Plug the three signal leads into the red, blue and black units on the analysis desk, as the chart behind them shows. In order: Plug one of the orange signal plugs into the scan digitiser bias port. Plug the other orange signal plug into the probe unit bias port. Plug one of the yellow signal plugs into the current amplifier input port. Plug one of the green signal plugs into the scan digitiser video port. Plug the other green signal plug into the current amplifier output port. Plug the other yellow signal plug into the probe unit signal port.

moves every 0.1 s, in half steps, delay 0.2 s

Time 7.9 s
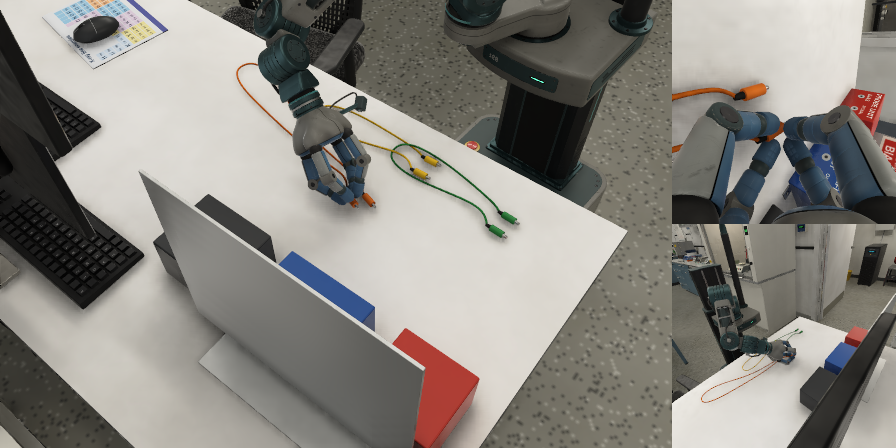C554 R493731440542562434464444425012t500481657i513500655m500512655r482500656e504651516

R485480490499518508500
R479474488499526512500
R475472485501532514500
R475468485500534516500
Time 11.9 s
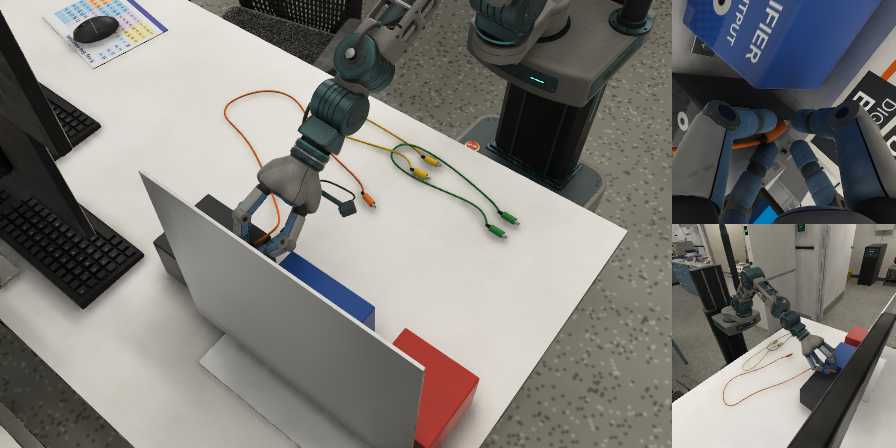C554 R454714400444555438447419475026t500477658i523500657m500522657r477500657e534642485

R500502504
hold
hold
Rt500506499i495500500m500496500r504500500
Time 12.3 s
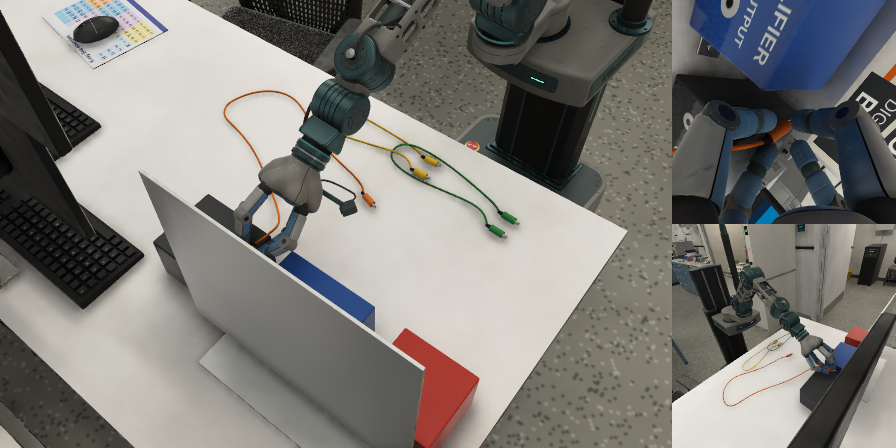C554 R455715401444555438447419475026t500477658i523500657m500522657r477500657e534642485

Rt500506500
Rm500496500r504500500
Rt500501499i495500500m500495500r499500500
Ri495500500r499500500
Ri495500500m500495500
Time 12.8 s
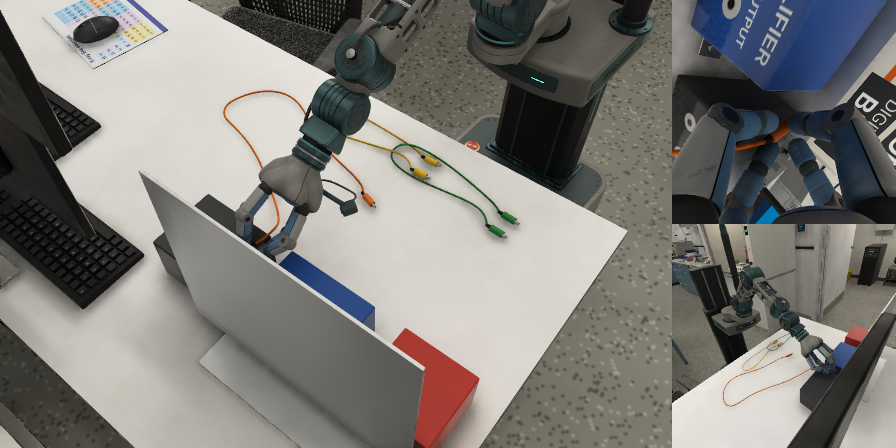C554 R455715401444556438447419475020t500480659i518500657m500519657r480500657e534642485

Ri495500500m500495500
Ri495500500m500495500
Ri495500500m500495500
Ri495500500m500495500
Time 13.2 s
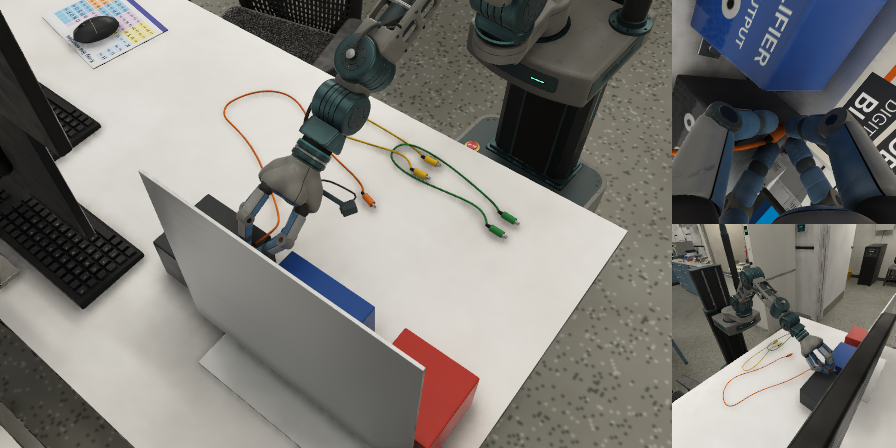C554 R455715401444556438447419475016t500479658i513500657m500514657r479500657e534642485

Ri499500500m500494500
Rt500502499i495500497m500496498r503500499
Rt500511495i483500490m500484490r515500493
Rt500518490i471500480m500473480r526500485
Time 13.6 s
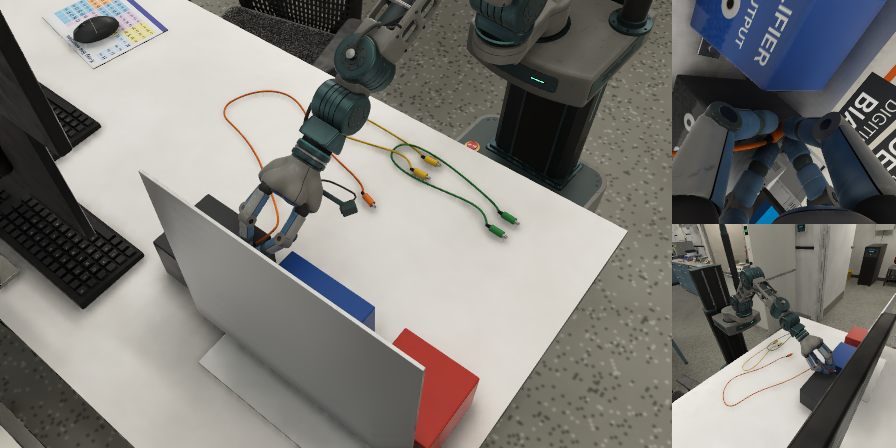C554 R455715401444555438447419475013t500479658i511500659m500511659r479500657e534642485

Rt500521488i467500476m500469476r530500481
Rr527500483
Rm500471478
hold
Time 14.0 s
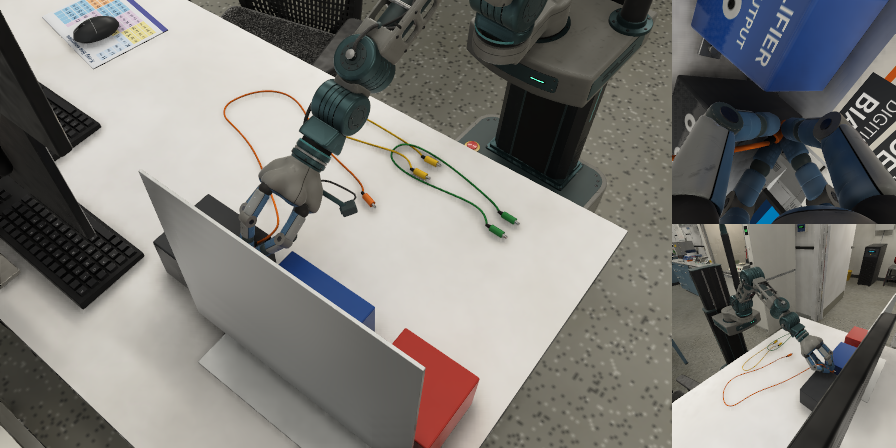C554 R455715401444556438447419475007t500482656i510500657m500508657r484500655e534642485

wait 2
R500494504
R503482510
R509474525498502498500
R519480546497504494500t500518490i469500478m500472479r525499484
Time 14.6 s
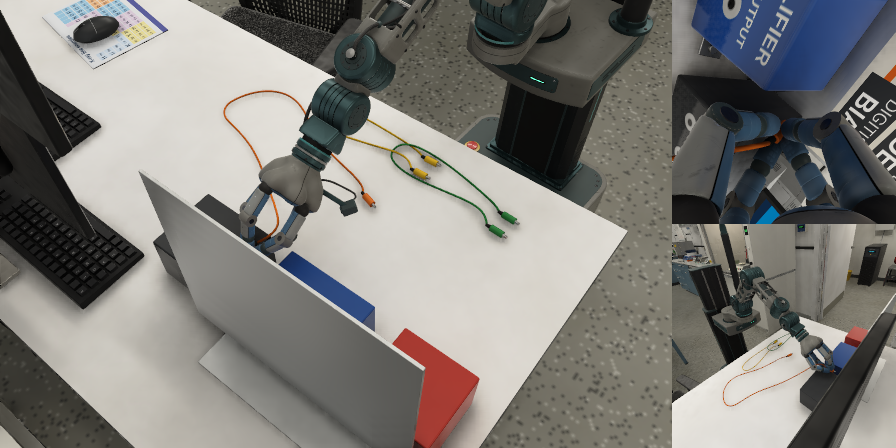C554 R455714401444556438447419475007t500482656i510500657m500508657r484500655e535641486

R525490563493506487500t500517491i470500479m500473480r524499485
R526498579490508483500t500519490i469500477m500471478r526499484
R521506589486510478500r526499484
R507516585485512474500t500519489r526499483
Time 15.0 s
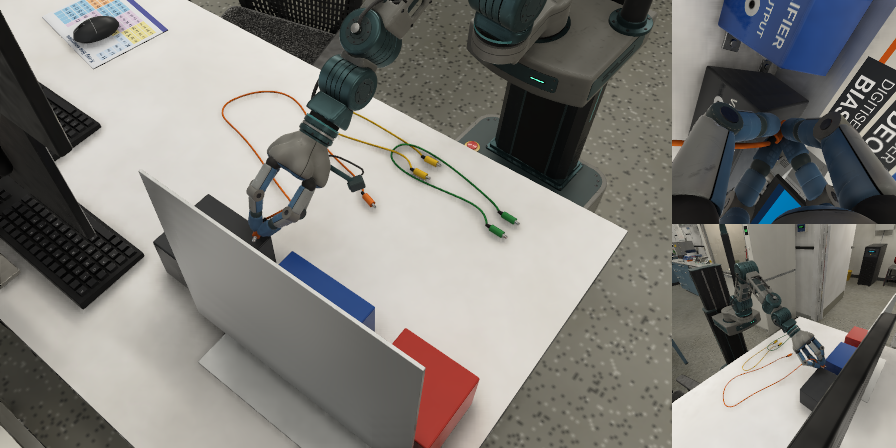C554 R459711412445557438441422480007t500482656i510500657m500508657r484500655e538635492

R494526576485512470500r526499484
R481534568485512470500
R471540563482514476500t500518490i469500478m500472479r525499484
R462554556480516484500t500516492i472500481m500475482r522499487
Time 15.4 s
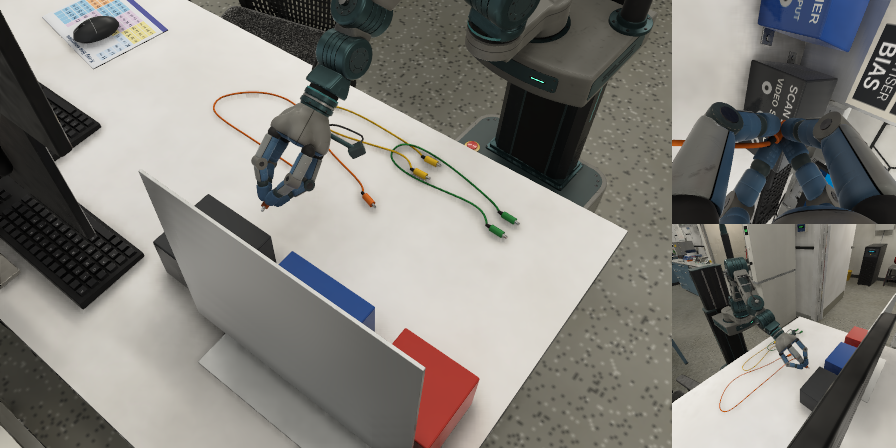C554 R459716431451560437424435496007t500482656i510500657m500508657r484500655e534630505

R457562544479516492500t500514493i475500483m500477484r520500488
R455558525484512500500t500513493i476500484m500479485r519500489
R459542506489510507500t500516492i473500482m500476483r522500487
R469522487t500518490i470500479m500473480r525500484
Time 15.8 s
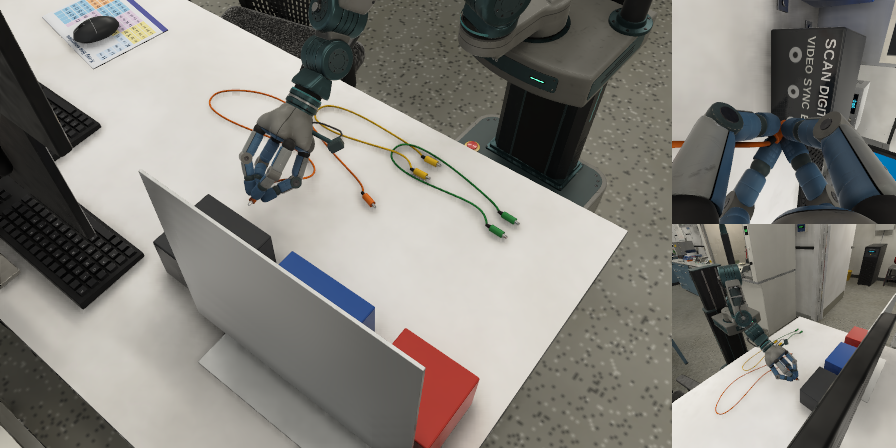C554 R450728440449555434420441513008t500482656i510500657m500508657r484500655e521638508

R480506482498502502500t500519489i468500477m500471478r527500483
R489498487
Rt500516492i473500482m500475483r522500487
Rt500513494i477500485m500479486r518500490
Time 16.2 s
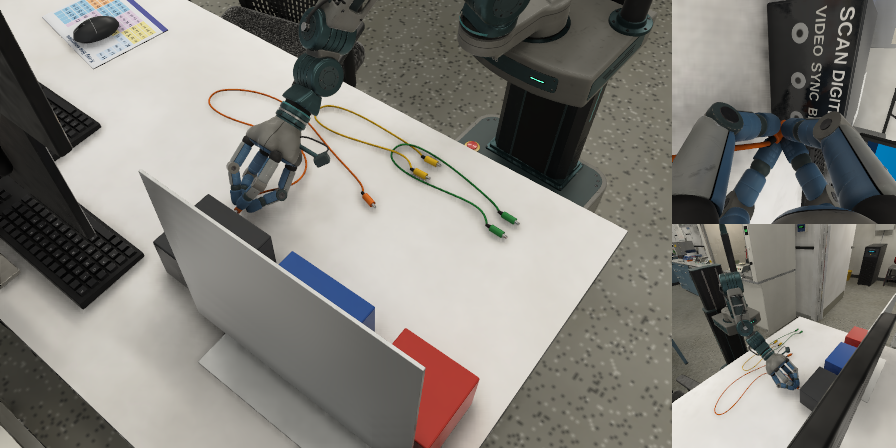C554 R445731437446552434422440517007t500482656i510500657m500508657r484500655e517642506

hold
hold
R498500498498504502500
R496500496494510503500
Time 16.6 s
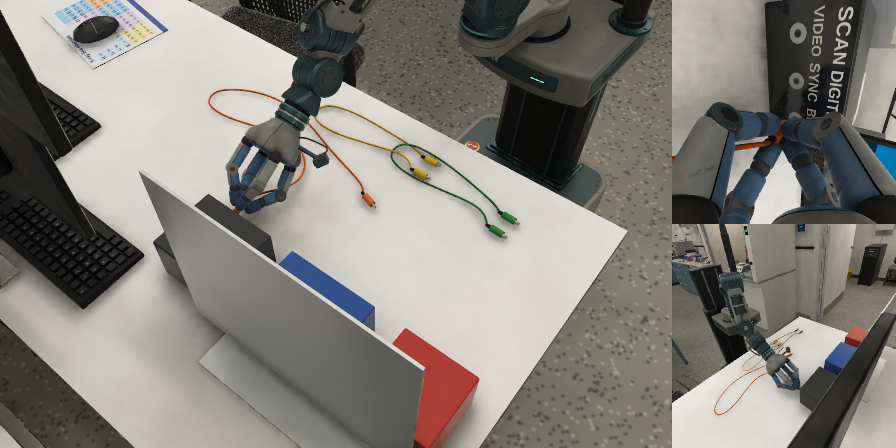C554 R445731437446552434422440517008t500481656i510500657m500508657r484500655e518642505

R497502494494512503500
R495502493496508504500
R493500493498504502500
R491500493
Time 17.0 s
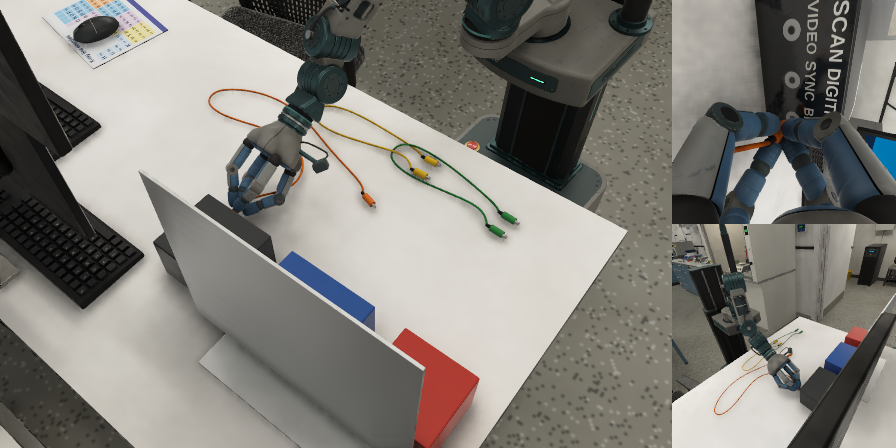C554 R444731436441548436424439524008t500481656i510500657m500508657r484500655e518643503

R493500491
R493500489
R493498489
R491500489t500515492i475500483m500477484r521500488
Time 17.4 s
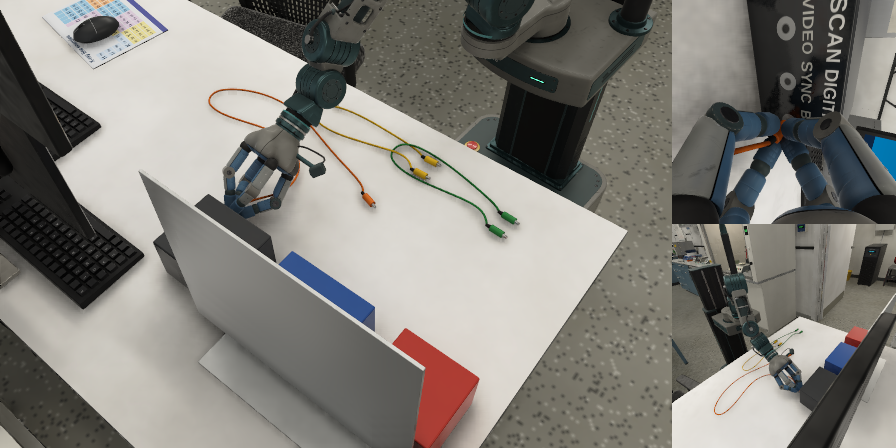C554 R442731435440548436425439525008t500482656i510500657m500508657r484500655e518644502

R489500487t500517490i472500480m500474481r523500485
R488500485t500519489i469500477m500471478r526500483
R488500483r527500483
R486502482
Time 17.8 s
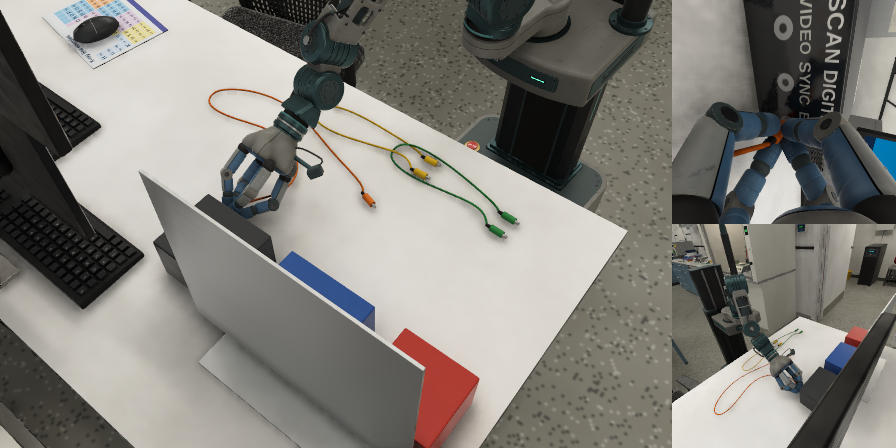C554 R441731434440548436425439525007t500482656i509500657m500508656r484500655e518645501

R489502487
hold
R493500491
R498498496
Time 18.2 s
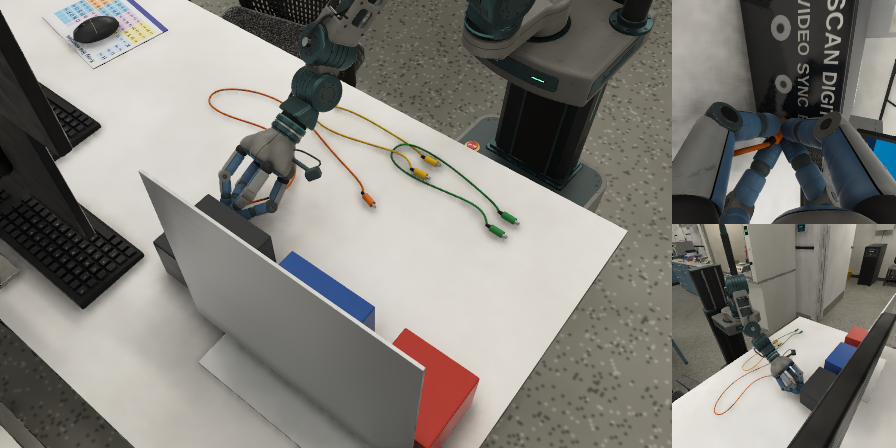C554 R441731433440548436425439525007t500482656i509500657m500508656r484500655e518645500

R500498498
hold
hold
R500500498t500512494i479500487m500480487r518500490
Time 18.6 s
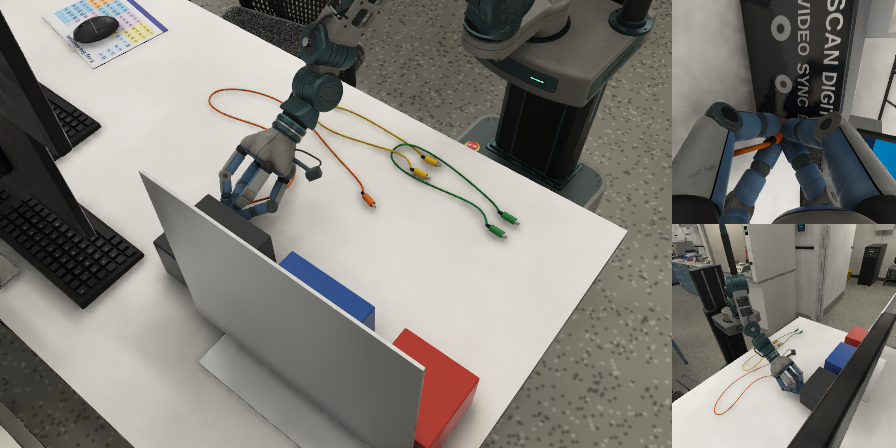C554 R441731433440548436425439525007t500482656i510500657m500508656r484500655e518645501

Rt500503499i495500498m500495498r504500498
R500500500t500498500i502500500m500502500r498500500
Rt500497500i503500500m500503500r497500500
Ri502500499
R502500500m500501499
R511498511t500499500r499500500
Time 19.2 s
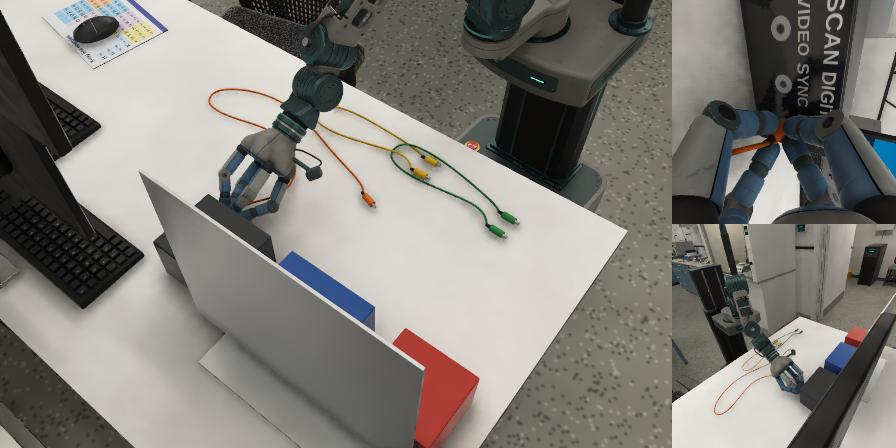C554 R441731433440548436425439525013t500479656i512500658m500511657r481500656e518645501

R522492524t500500499
R532474540t500503500i501500500m500502500
R539454546500498500500t500502501i508500500m500509501r501500501
R545448547504490500500t500501501m500509501r500500501
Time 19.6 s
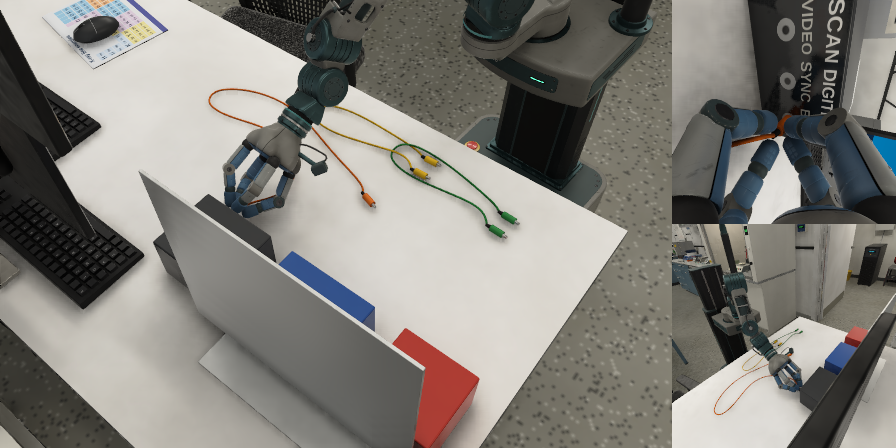C554 R445729438440548436425439525015t500478656i514500657m500512656r480500656e520641504

R550452542508478499500t500500501i507500500m500508501r499500501
R547470529510470497500t500499501
R542486519512464497500
R539496512514462499500t500499500r499500501
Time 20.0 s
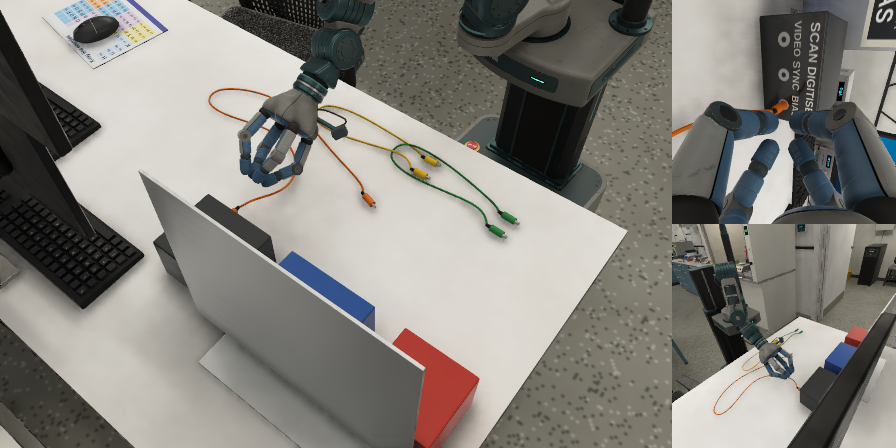C554 R454720446446550432423438515022t500479657i521500657m500521657r479500657e526633512

R537500510512462499500
R536502506512462497500
R534504506514462498500
R534504506514462498500
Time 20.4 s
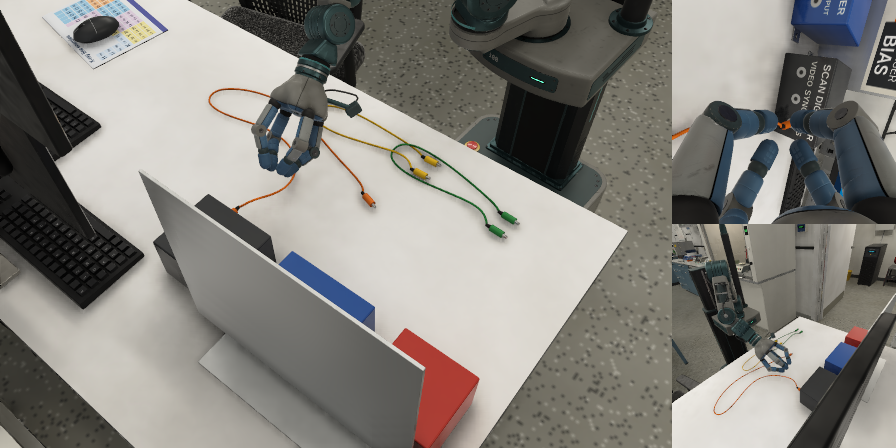C554 R463719448465557426422438489025t500478657i522500657m500522658r478500658e525630520

R534504506512464497500
R532504503512464499500
R532506503512464499500
R534506504512464497500
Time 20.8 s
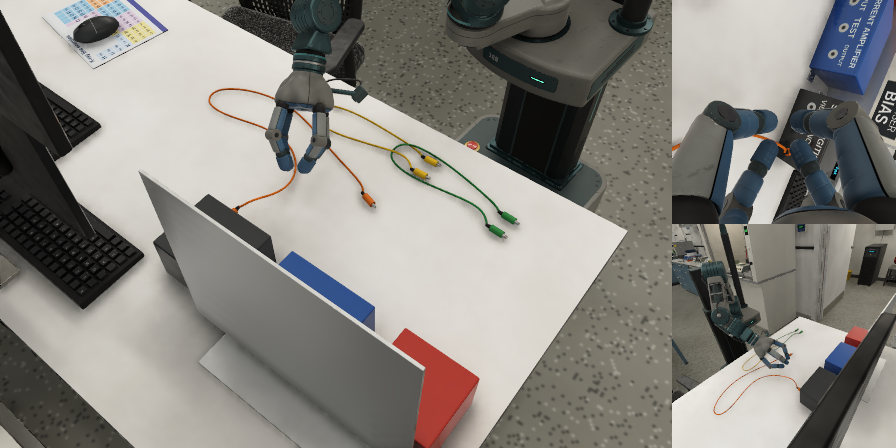C554 R471720449486565425428441463025t500478657i522500657m500522658r478500658e522630524

R534504504512464497500
R532504503514464499500
R534506504514464499500
R534506504512464497500
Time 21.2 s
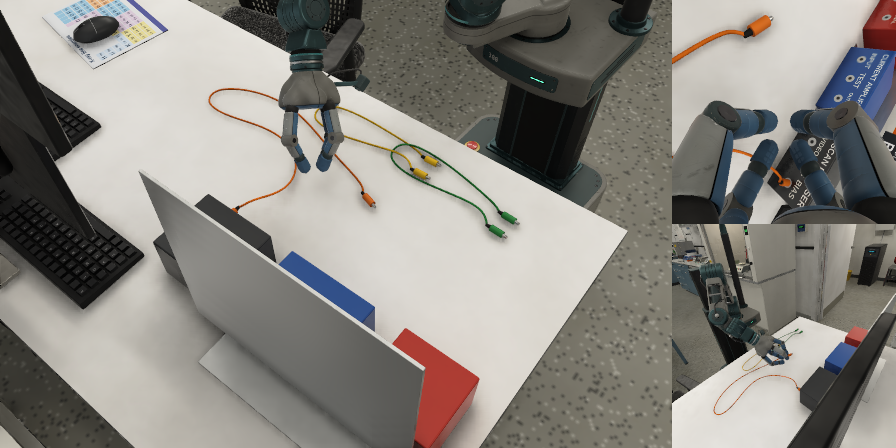C554 R479722451508573432443447437025t500478657i522500657m500522658r478500658e519632524

R532504503512464497500
R530504503512468499500
R528504503512470499500
R524504501508476499500
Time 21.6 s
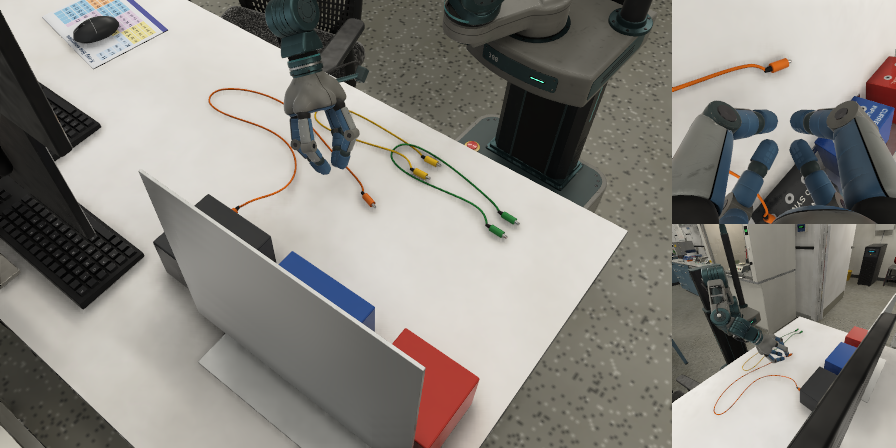C554 R486723452523578441458453422025t500478657i522500657m500522658r478500658e517634522

R516504502506482499500
hold
hold
hold
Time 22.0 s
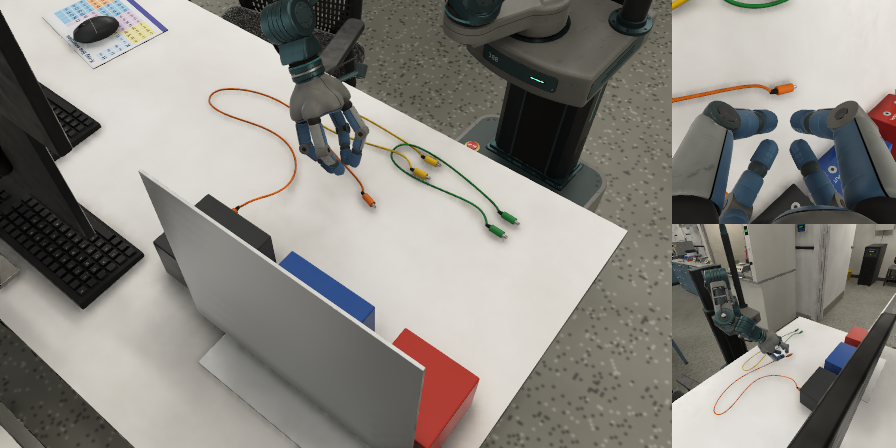C554 R490723453532581451472458414025t500478657i522500657m500522658r478500658e515637519

R513510491492500495500
R528520481483500490500
R537530478477500486500
R539534476474500483500
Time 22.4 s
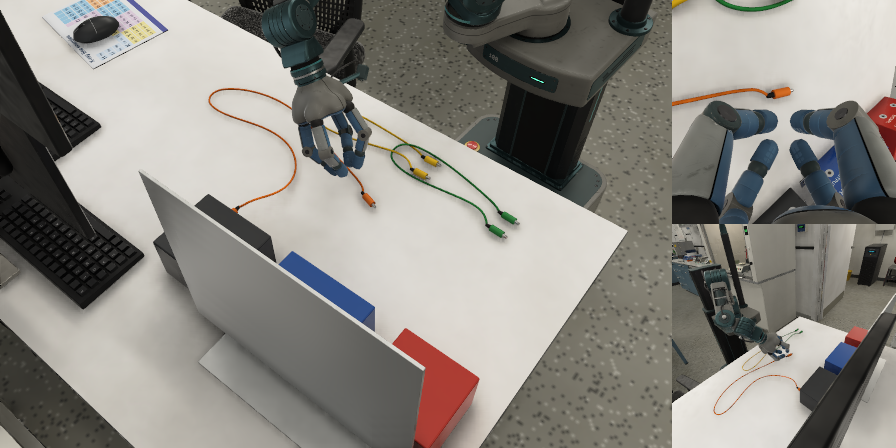C554 R493725450535577446470455416025t500478657i522500657m500522658r478500658e514638519

R535540478477500486500
R526544483481500488500
R517540492
R506532499
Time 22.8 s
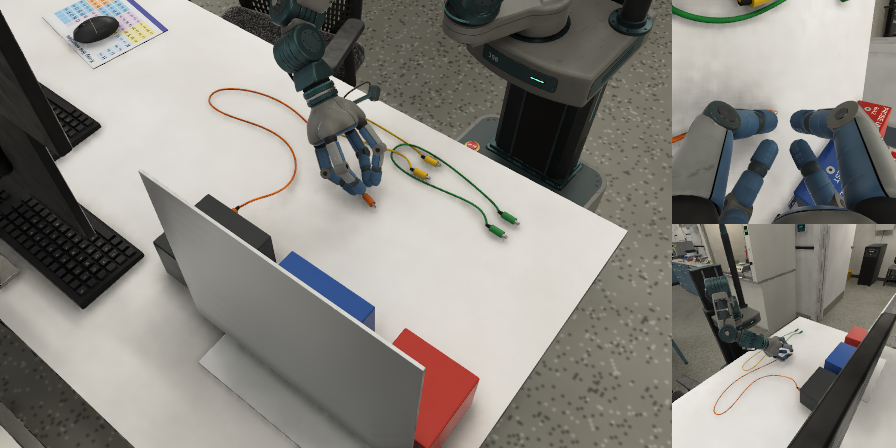C554 R501733445542563435465445424025t500478657i522500657m500522658r478500658e507646518

R502516500
R500506500
hold
Rr498500500
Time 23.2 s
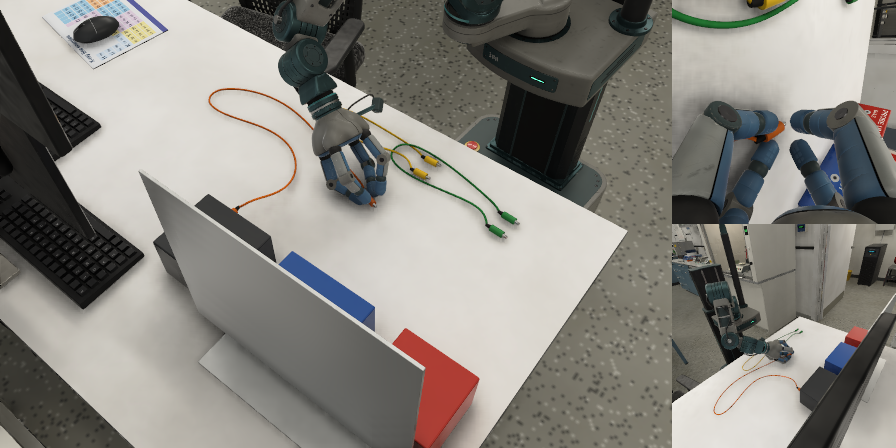C554 R502737445543562434465444425024t500479657i522500657m500522658r479500657e505648517

Rt500498501
Ri495500500m500495500r499500500
Rt500498501
Rm500494500r498500501
Rt500501500i498500499m500497499r501500500
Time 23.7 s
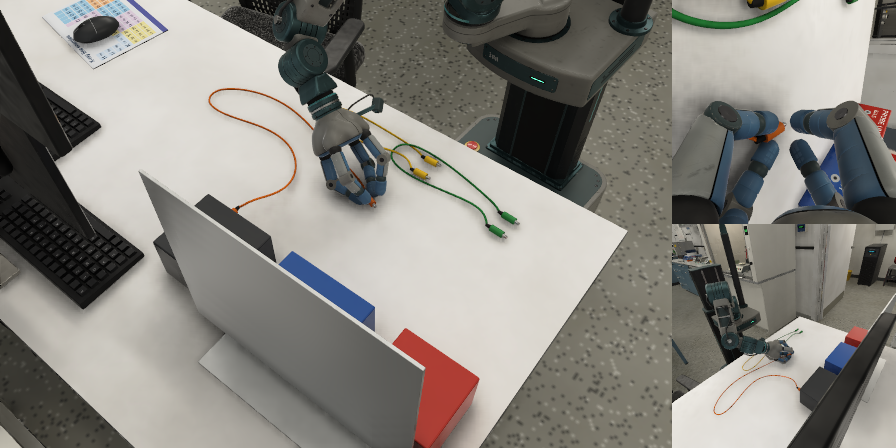C554 R502737445543562434465444425023t500479657i521500657m500521658r479500657e505648517

Rt500504498i494500496m500493496r507500497
Rt500508496i489500493m500489493r513500494
Rt500508496i489500494m500489493r513500494
Rt500506498i494500497m500494497r510500496
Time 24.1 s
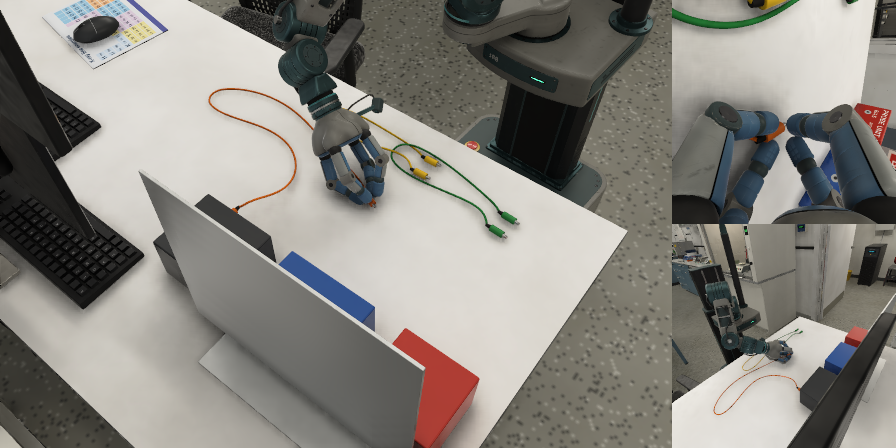C554 R502737445543562434465444425014t500481656i515500655m500514656r481500656e505648517

Rt500502499i500500501m500501500r505500498
Rt500501500i502500501m500502501r503500499
hold
Rt500502499r504500498
Rt500503499i498500499m500498499r506500497
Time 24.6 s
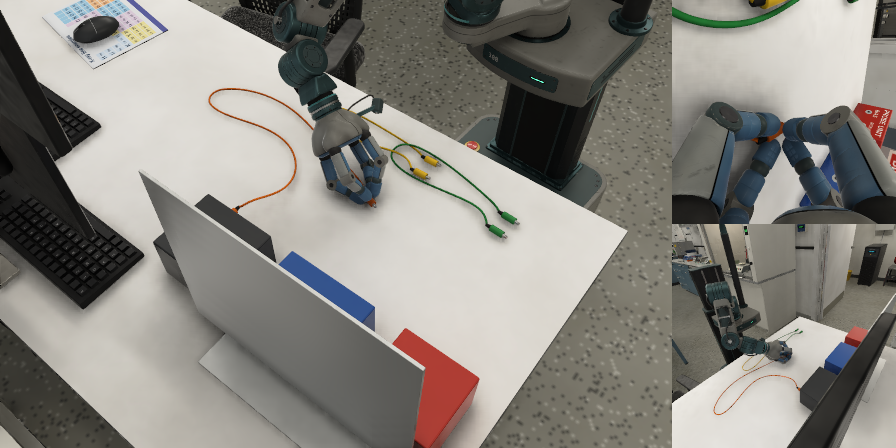C554 R501737445543562434465445425012t500481656i513500654m500512654r482500656e505648517

Rt500505498i496500498m500496498r508500496
Ri495500498m500495498r509500496
Ri497500499m500497499r507500497
R500498500t500501500i501500501m500501501r503500499
R500496500
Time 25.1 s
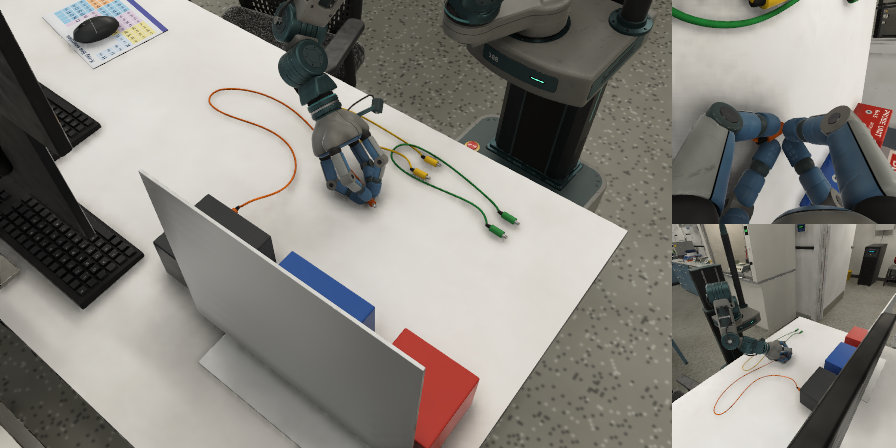C554 R502737445543562434465445425010t500482656i512500654m500511654r482500656e505648517

R500490500
R500484500r504500498
R500476500t500503499i499500500m500499500r505500498
R500470500498500500500
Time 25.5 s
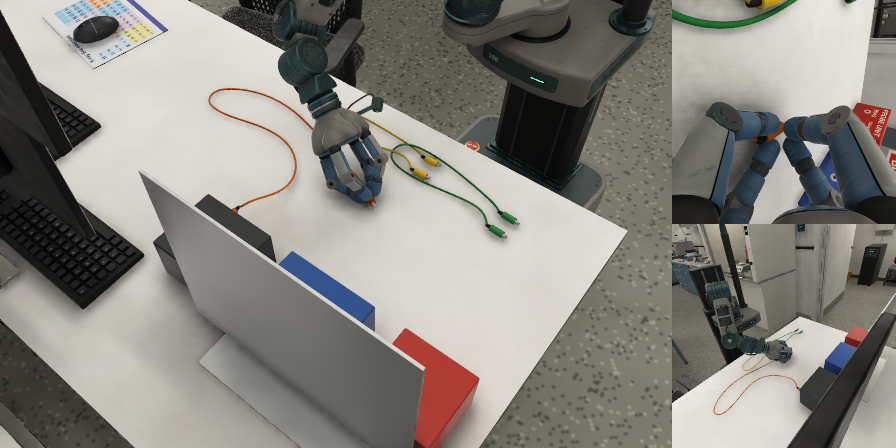C554 R501736445543562434464445425012t500481657i513500655m500512655r481500656e505648517

R500474500
R498486500
hold
hold
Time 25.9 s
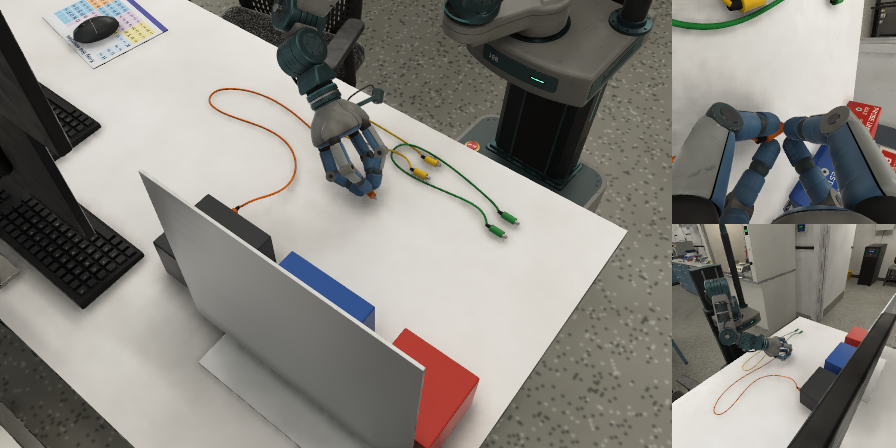C554 R501731445543562434464444425012t500481657i513500655m500512655r481500656e507645518

hold
R504490484500510504500
R506480466499520510500
R509474455501526514500t500504499i498500499m500499499r506500498
R508470449500530516500t500503499i499500499r505500498
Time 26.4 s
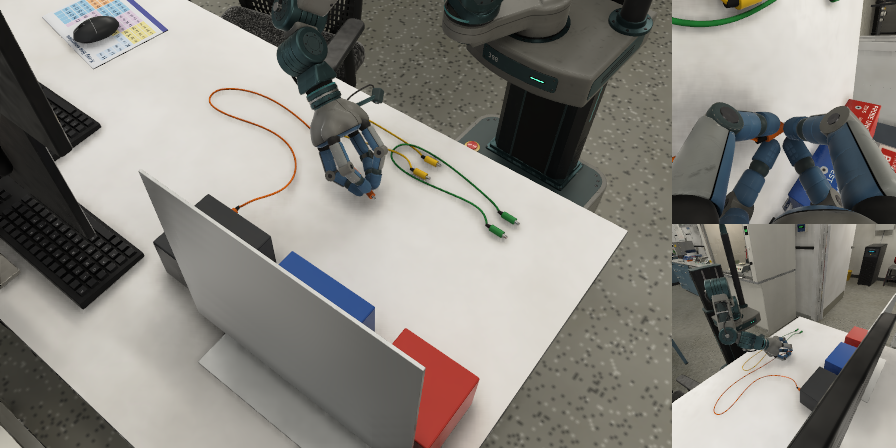C554 R501730444541562432463444426012t500481657i513500655m500512655r481500656e509643518

R508468445498534516500t500504498i498500498m500498498r507500497
R510468443498534516500t500505498i496500498m500496498r508500496
R508468443500534516500t500506497i495500497m500495497r510500495
R508468443500534516500t500506497i494500497m500494497r511500495
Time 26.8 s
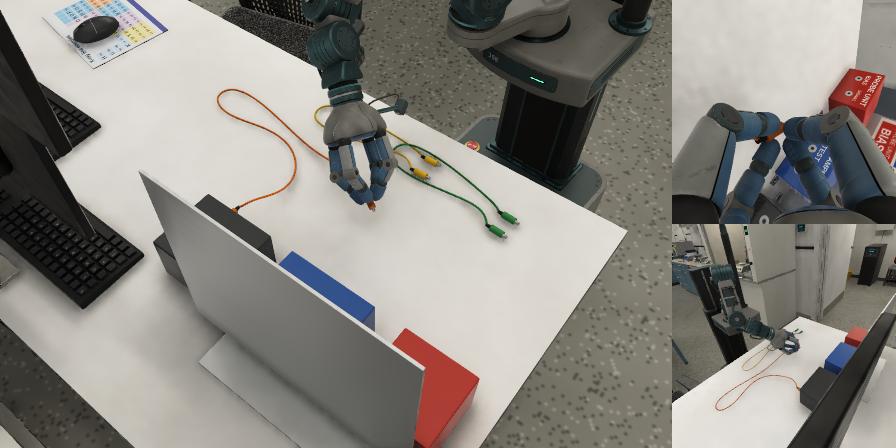C554 R503723432515564425453438437011t500482657i512500654m500511654r481500657e527631513

R508468441498534518500t500507496i493500496m500493496r512500494
R509470437498534518500t500507496i493500496m500493496r513500493
R509470435500534518500
R509470431500536516500t500507497r512500494
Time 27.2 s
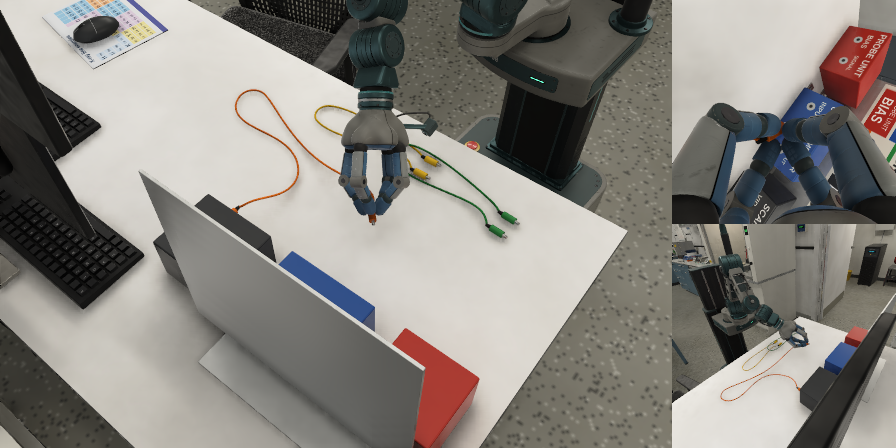C554 R504717419489564424447431450008t500483656i511500654m500510654r482500656e545625506

R510472425498536516500
R509472418498534518500
R506476408500534518500
R499482397500532516500
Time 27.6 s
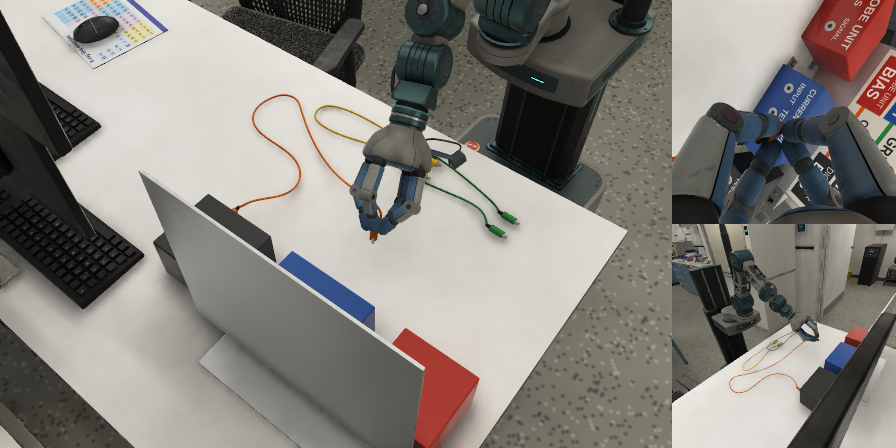C554 R505711404464561429445425464008t500482656i511500653m500510653r483500656e561625494

R487492394499524510500
R473500397499514506500
R462506401
R462512405500502502500
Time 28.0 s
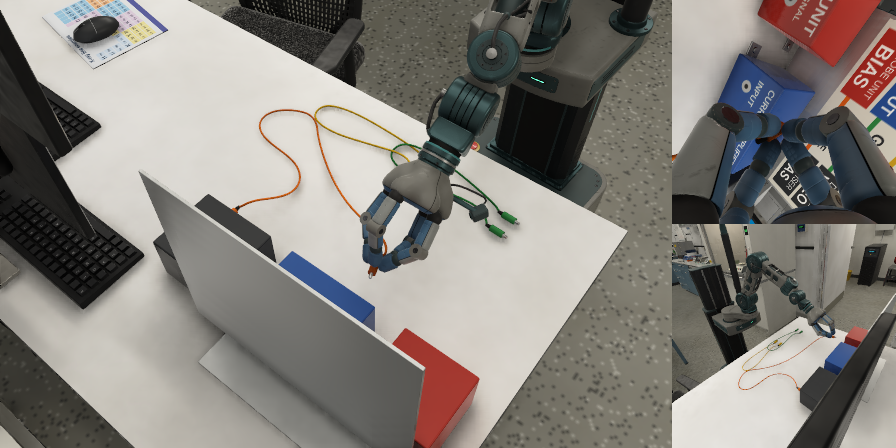C554 R504707386447556437446420474008t500483656i511500653m500510653r483500656e567631480

R468518426
R477524451
R490526481
R502526504
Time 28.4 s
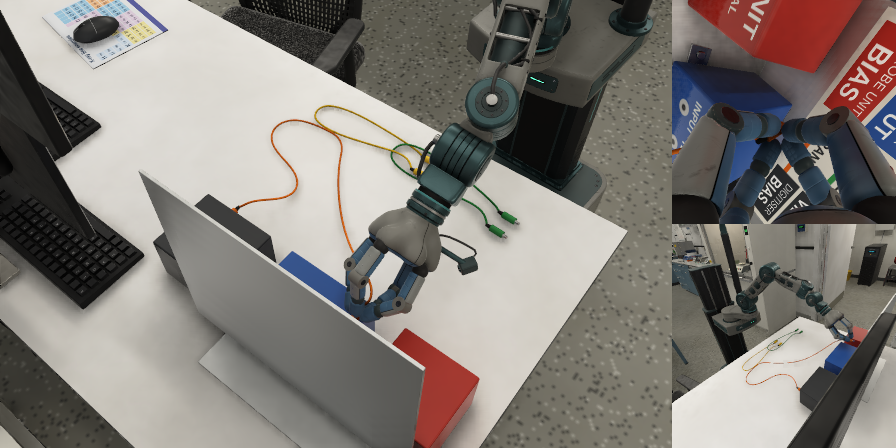C554 R496710366444556439446419475008t500483656i511500653m500510653r483500656e562647464

R503516510t500506498i495500498m500496498r510500496
Rt500503499i500500501m500500501r505500498
Rt500502499i501500501m500501501r504500498
Rt500502499
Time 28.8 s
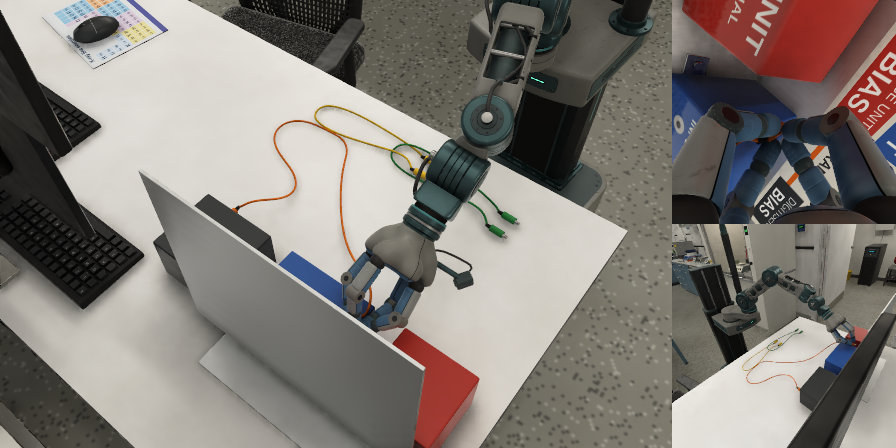C554 R496714365444555438447419475008t500483656i511500654m500510653r482500656e561647464

hold
Rt500502499i501500500m500501500r504500498
Rt500499500i504500501m500504501r501500499
Rt500497501i508500502m500508502r498500501
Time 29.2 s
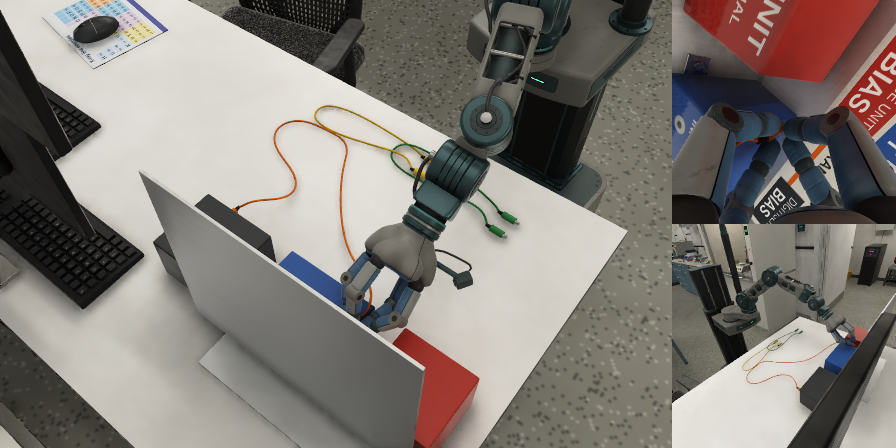C554 R496714365444555438447419475011t500482656i513500655m500512655r481500657e561647464

Rt500497501i508500502m500509502r497500501
R500502502t500497501m500507502
R500504502
R502506504r499500500
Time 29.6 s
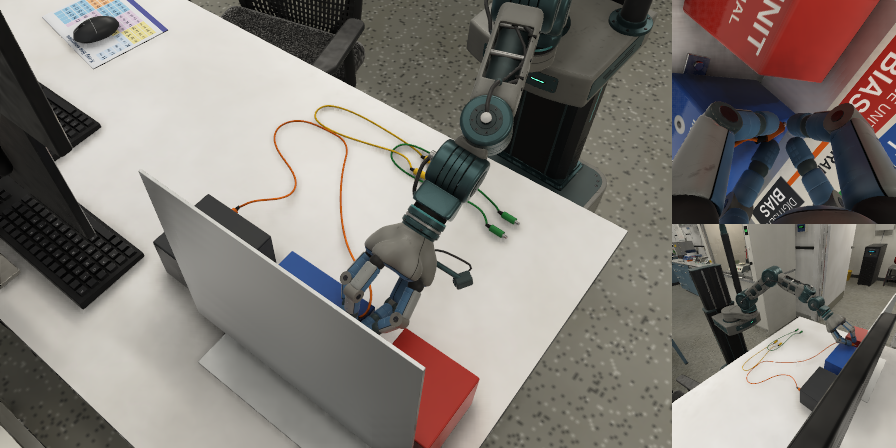C554 R496714365444555438447419475019t500480657i519500657m500518656r479500657e561647464

R501506508
R501504506
hold
hold
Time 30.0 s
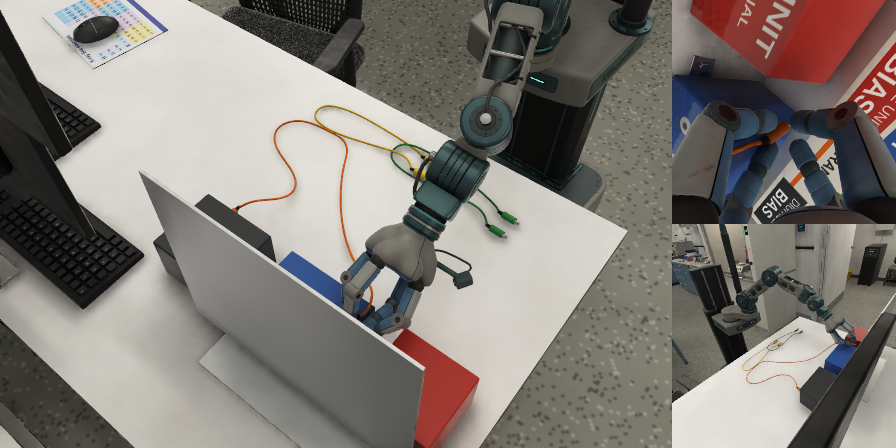C554 R496715366444556438447419475024t500478658i521500657m500521657r478500658e561647464

Rt500501500
Rr501500500
hold
hold
hold
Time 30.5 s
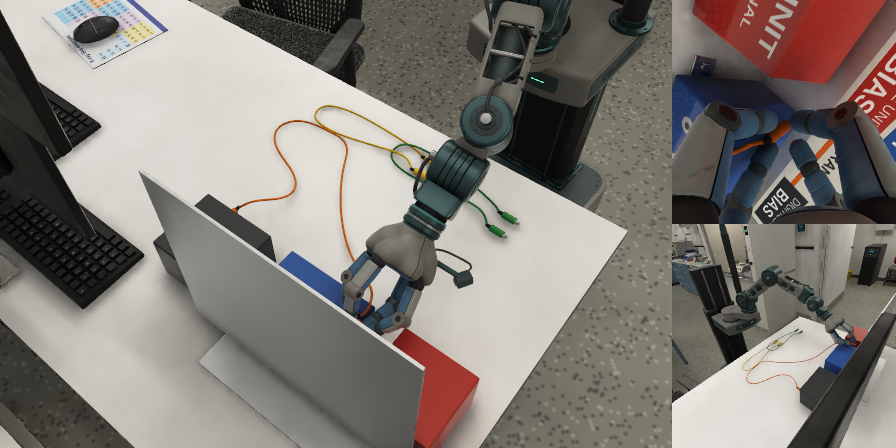C554 R496715367444555438447419475024t500478658i521500657m500521658r478500657e561647464

R500500504506488499500
R499500506511478495500
R497500506507482495500r499500500
hold
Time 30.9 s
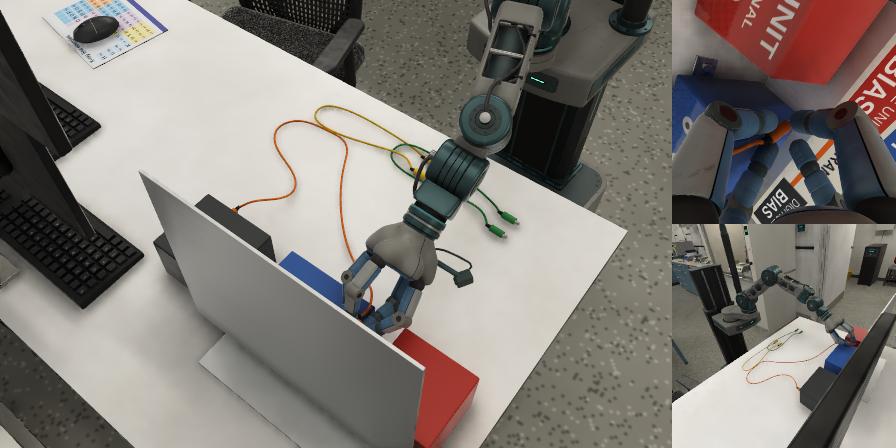C554 R497715367448558437448420470024t500478658i521500657m500521658r479500657e559646466

R498500502502498500500
hold
Rr499500501
Rt500501499
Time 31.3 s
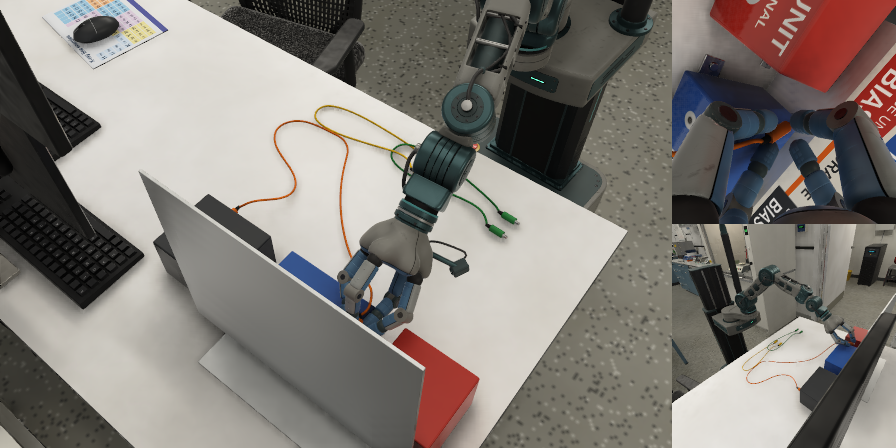C554 R497715367453560435448422466024t500478658i522500657m500521658r479500657e558645467

Rt500506499i496500500m500495500r504500500
Rt500506500
Ri495500500m500495500r505500500
Rt500500499i495500500m500495500r499500500
